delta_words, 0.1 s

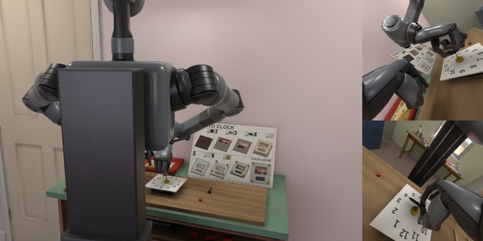R -65 500 1208, 0 100 -5, -32 -5 -95, 2, tips 16 32 107, 25 56 109, 6 45 63, -13 42 57. L -148 492 1336, 42 91 8, -89 43 -17, 0, tips 23 -44 81, 24 -48 124, 6 -44 75, -13 -40 66. Base. Camera 1406, 0 21 98, 100 -1 0

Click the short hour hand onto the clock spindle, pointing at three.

R right 0 close 2t502509497i499491494m500500500r500501499 L right 0t500500500i500501500m500500500r500500500 B500500500
